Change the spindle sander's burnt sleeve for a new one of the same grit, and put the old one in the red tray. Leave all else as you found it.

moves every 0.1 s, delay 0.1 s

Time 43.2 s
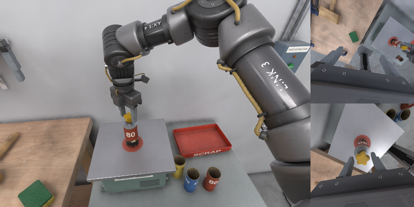C537 R475600357500600500572500431051e531508334 L403544327500600500593500538110e411483263

R500500500500555500500
R500501500500554500500
R500501499501555500500
R501500499501555500500e501505503
R501500499500555500500e500501501
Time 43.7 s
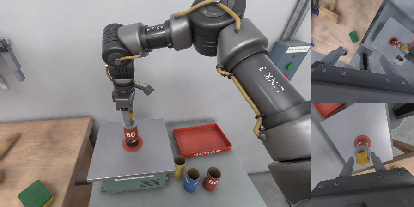C537 R475600357500600500486500401051e533514337 L403544327500600500593500538110e411483263

R501500500500555500500e500499499
R500501499500555500500e500501500
R500500500500555500500e501500500
R500500500500555500500e502501501
R501500500500555500500e501499500
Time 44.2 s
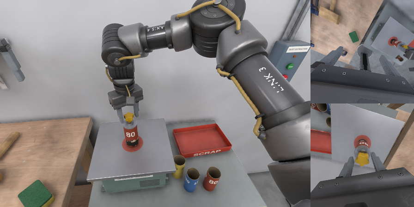C537 R476600357500600500412500453051e533515338 L403544327500600500593500538110e412483263

R501501499500555500500e501500500
R501500499500555500500e500498499
R500500499500555500500e501500500
R500500500500551500500e500500500
R500501500500534500500
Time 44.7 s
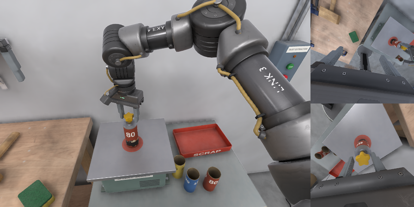C537 R476600357500600500410500544051e533515338 L403544327500600500593500538110e411483263

hold
R500500500500503500500
R500499500500500500460
R500499500500500500460
R500499499500500500460
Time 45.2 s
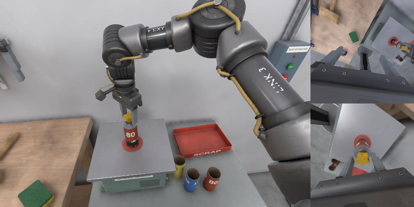C537 R476601357500600500427500568048e533515338 L403544327500600500593500538110e411483263

R500500500500500500464
R500500500500496500500
R500500500500479500500
R500500500500460500500
R500500500500448500500e498488493
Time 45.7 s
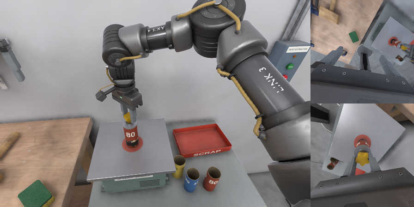C537 R476601357500600500420500561035e533515338 L403544327500600500593500538110e411483263

R501500500500446500500
R501500500500445500500
R501500500500444500500
R501500500500445500500
R501500500500446500500e497493495
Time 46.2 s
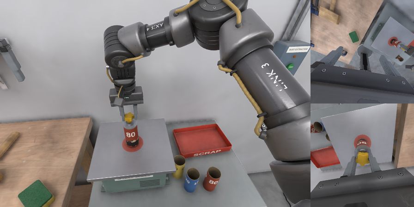C537 R476600357500600500404500474035e532509334 L403544327500600500593500538110e412483263

R501500500500446500500e498498498
R501499500500445500500e499500500
R501499500500444499500e499502501
R501500500500445499500
R501500500500445500500e499500500
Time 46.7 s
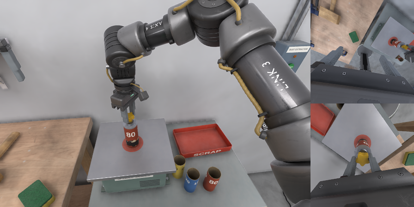C537 R476600357500600500464500407035e531508333 L403544327500600500593500538110e412483263

R501499500500445500500e500499499
R501498500500445500500e500500500
R501498500500445499500e499501500
R501498500500446499500
R500499500500445500500
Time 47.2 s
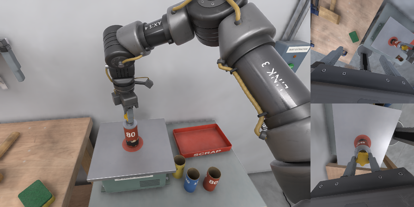C537 R475600357500600500555500416035e531508333 L403544327500600500593500538110e412483263

R500499499500445500500
R500498499500448500500
R500498499500466500500
R500499500500485500500
R500500500
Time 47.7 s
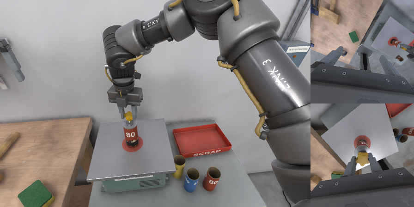C537 R475599357500600500599500485035e529503330 L403544327500600500593500538110e411483263

hold
hold
R502493497
R504487492
R511486481500501500500
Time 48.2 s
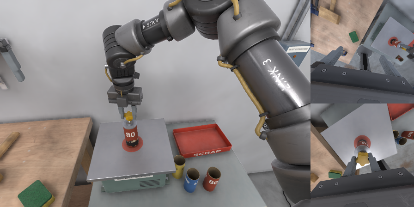C537 R475599357500600500599500488035e529503329 L403544327500600500593500538110e411483263

R519492470
R524505463500501500500
R525519461
R521535466
R516544474499501500500
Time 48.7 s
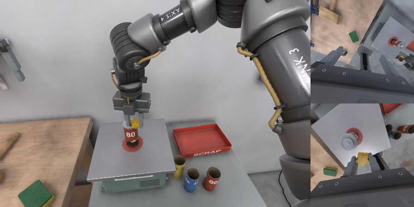C537 R484598343500600501599500487035e539498329 L403544327500600500593500538110e411483263

R510551482
R507554488e496543525
R504553493e494546523
R503547496
R502536498
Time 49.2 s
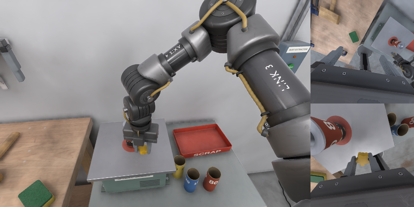C537 R489620334500600500599500486035e538515339 L403545327500600500593500538110e412483263

R501525498
R500516499
R500511500
R500506501
hold
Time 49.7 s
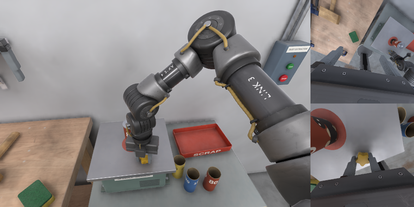C537 R490635334500600500599500486035e535524342 L403544327500600500593500538110e412483263

hold
R501502500500500500513
hold
hold
hold
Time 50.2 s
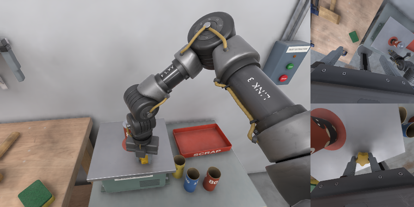C537 R490636334500600500599500486044e535525343 L403544327500600500593500538110e412483263

hold
hold
R500493499
R500484499
R499471500500501500500
